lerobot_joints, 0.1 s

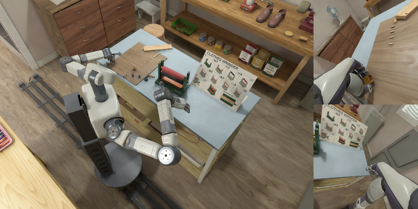R joints 111 53 -76 124 -99 102 -102, 462 -193 1151, 0 0 -100, 99 -17 0, 96, tips 15 -12 123, 21 106 124, 4 106 125, -13 107 122, -28 104 102. L joints 99 127 -110 117 43 -66 72, 242 666 873, 0 0 -100, -33 -94 0, 26, tips 15 -24 124, 21 -65 126, 4 -65 126, -13 -64 122, -28 -65 109. Torso joints 657. Base. Camera 55 -871 2293, 21 54 -81, 93 -37 0
{"right_j1.pos": 111.3, "right_j2.pos": 52.5, "right_j3.pos": -75.9, "right_j4.pos": 124.3, "right_j5.pos": -98.8, "right_j6.pos": 102.1, "right_j7.pos": -102.0, "right_grip.pos": 100, "right_thumb_x.pos": 15.0, "right_thumb_y.pos": -12.0, "right_thumb_z.pos": 123.1, "right_index_x.pos": 21.1, "right_index_y.pos": 105.6, "right_index_z.pos": 124.2, "right_middle_x.pos": 4.0, "right_middle_y.pos": 106.3, "right_middle_z.pos": 125.3, "right_ring_x.pos": -12.5, "right_ring_y.pos": 106.7, "right_ring_z.pos": 121.6, "right_little_x.pos": -28.1, "right_little_y.pos": 104.4, "right_little_z.pos": 102.2, "left_j1.pos": 99.4, "left_j2.pos": 127.3, "left_j3.pos": -110.2, "left_j4.pos": 117.1, "left_j5.pos": 43.4, "left_j6.pos": -66.4, "left_j7.pos": 72.4, "left_grip.pos": 27, "left_thumb_x.pos": 15.3, "left_thumb_y.pos": -23.9, "left_thumb_z.pos": 124.2, "left_index_x.pos": 20.8, "left_index_y.pos": -64.7, "left_index_z.pos": 125.6, "left_middle_x.pos": 4.0, "left_middle_y.pos": -64.5, "left_middle_z.pos": 125.6, "left_ring_x.pos": -12.7, "left_ring_y.pos": -63.9, "left_ring_z.pos": 121.8, "left_little_x.pos": -28.0, "left_little_y.pos": -65.3, "left_little_z.pos": 109.1, "t1.pos": 656.9, "forward.pos": 0.0, "left.pos": 0.0, "turn_left.pos": 0.0}

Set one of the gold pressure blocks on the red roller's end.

{"right_j1.pos": 111.3, "right_j2.pos": 52.5, "right_j3.pos": -75.9, "right_j4.pos": 124.3, "right_j5.pos": -98.8, "right_j6.pos": 102.1, "right_j7.pos": -102.0, "right_grip.pos": 100, "right_thumb_x.pos": 14.9, "right_thumb_y.pos": -12.0, "right_thumb_z.pos": 123.1, "right_index_x.pos": 21.1, "right_index_y.pos": 105.6, "right_index_z.pos": 124.3, "right_middle_x.pos": 3.9, "right_middle_y.pos": 106.3, "right_middle_z.pos": 125.3, "right_ring_x.pos": -12.6, "right_ring_y.pos": 106.7, "right_ring_z.pos": 121.6, "right_little_x.pos": -28.1, "right_little_y.pos": 104.3, "right_little_z.pos": 102.2, "left_j1.pos": 99.4, "left_j2.pos": 127.3, "left_j3.pos": -110.2, "left_j4.pos": 117.1, "left_j5.pos": 43.4, "left_j6.pos": -66.4, "left_j7.pos": 72.4, "left_grip.pos": 11, "left_thumb_x.pos": 15.3, "left_thumb_y.pos": -31.9, "left_thumb_z.pos": 122.2, "left_index_x.pos": 20.7, "left_index_y.pos": -62.7, "left_index_z.pos": 124.6, "left_middle_x.pos": 4.0, "left_middle_y.pos": -64.6, "left_middle_z.pos": 125.4, "left_ring_x.pos": -12.6, "left_ring_y.pos": -60.4, "left_ring_z.pos": 121.7, "left_little_x.pos": -28.0, "left_little_y.pos": -63.2, "left_little_z.pos": 109.1, "t1.pos": 656.9, "forward.pos": 0.1, "left.pos": -0.3, "turn_left.pos": 0.0}
